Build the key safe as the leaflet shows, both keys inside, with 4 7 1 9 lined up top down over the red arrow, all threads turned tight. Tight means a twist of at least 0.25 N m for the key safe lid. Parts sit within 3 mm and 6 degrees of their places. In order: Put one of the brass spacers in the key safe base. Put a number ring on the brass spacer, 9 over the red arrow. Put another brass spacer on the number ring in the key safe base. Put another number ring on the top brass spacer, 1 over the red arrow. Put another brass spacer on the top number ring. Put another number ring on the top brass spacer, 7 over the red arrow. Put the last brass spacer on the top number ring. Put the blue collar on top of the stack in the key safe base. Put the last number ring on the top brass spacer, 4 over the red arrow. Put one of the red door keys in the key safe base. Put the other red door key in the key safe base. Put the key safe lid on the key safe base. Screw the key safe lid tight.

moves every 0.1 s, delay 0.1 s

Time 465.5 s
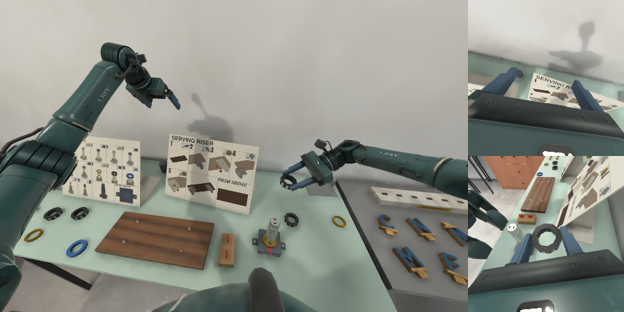C537 R548598344415551486479491597054e608545282 L433552402510579561599500484110e404550309

R513499466496485493500e505486496 Le500500500
R493508471497491495500
R474515475498496498500
R463519477
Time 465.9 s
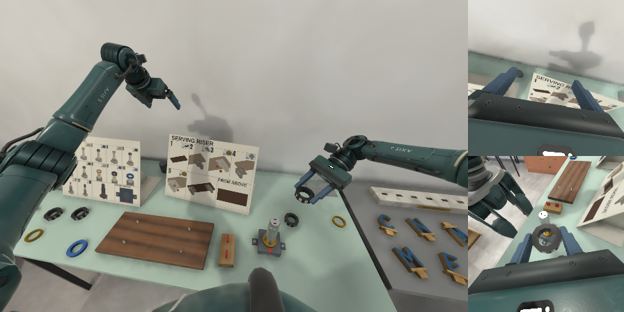C537 R553598328427558465457499590054e610539280 L433552402510579561599500484110e404550309

R461520479
R464518482501500500500e496504504
R469515485e493503507
R478510489
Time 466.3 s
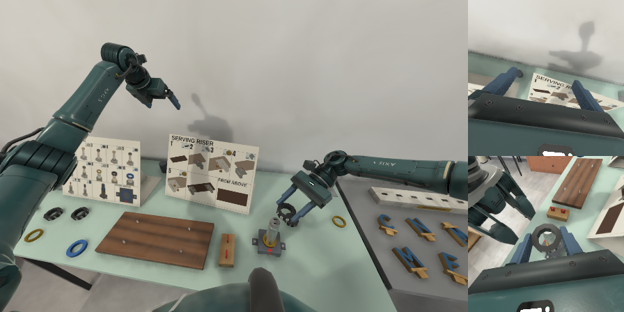C537 R537606319427559464456500590054e610542281 L433552402510579561599500484110e404550309

R488506494
R496502498
hold
R500500500
